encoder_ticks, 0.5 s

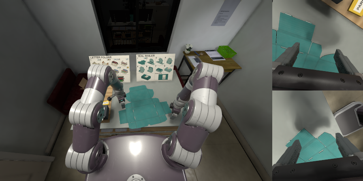R joints 24 36 27 110 1 8 -94, 355 -319 103, 0 0 -100, -94 35 0, 94. L joints -11 46 18 93 1 23 -60, 465 108 108, 0 -1 -100, 94 34 0, 94. Torso joints 846. Base. Camera 18 -4 864, 60 -2 -80, -4 -100 0
2321,2454,2352,3298,2059,2134,975,94,1922,2569,2255,3106,2057,2305,1370,94,846,0,0,2048

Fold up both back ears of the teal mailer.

2312,2542,2376,3234,2070,2088,973,9,1921,2645,2272,3057,2055,2262,1373,9,846,0,0,2048
